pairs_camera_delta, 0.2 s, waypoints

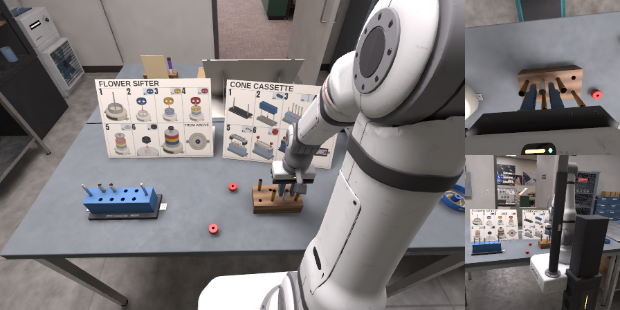R 165 113 696, 0 68 74, -100 1 -1, 23. Base. Camera 684, 0 -68 -73

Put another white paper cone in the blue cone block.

position x=+0 y=+0 z=+0 grip=-13 | base forward=+0 left=+0 turn_left=+0.0
